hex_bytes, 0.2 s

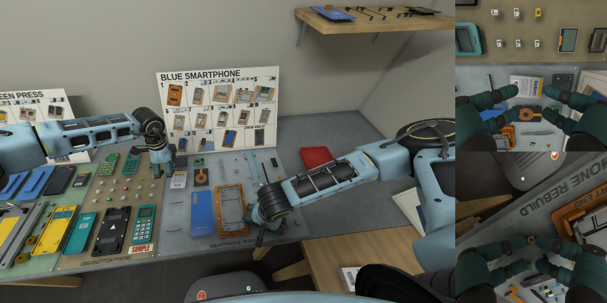R 118 597 186, 4 99 10, -92 0 39, 10, tips 19 -13 109, 19 13 109, -19 13 109, -19 -14 109. L -216 525 357, 0 100 0, -11 0 99, 31, tips 19 23 109, 19 -24 109, -19 -24 109, -19 24 109. Base. Head -8 50. Camera 600, 0 77 64, 100 0 0

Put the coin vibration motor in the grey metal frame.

800800800800800800FF88008217FF8007DF7FF8007DE7FF8008227FF800800800800800800B9F800800800800800800800800800800800800800800800800800
